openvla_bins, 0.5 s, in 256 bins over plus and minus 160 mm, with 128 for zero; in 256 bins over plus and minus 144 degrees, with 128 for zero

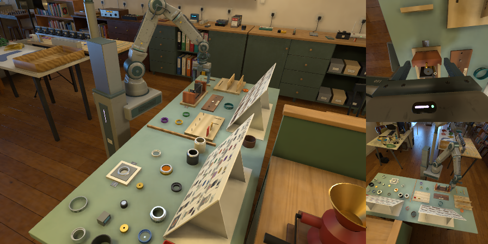R 122 -281 1524, -2 84 54, 91 24 -34, 88. Base. Camera 680, 2 -84 -54

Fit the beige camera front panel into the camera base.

184 95 138 128 128 128 173 128 128 128
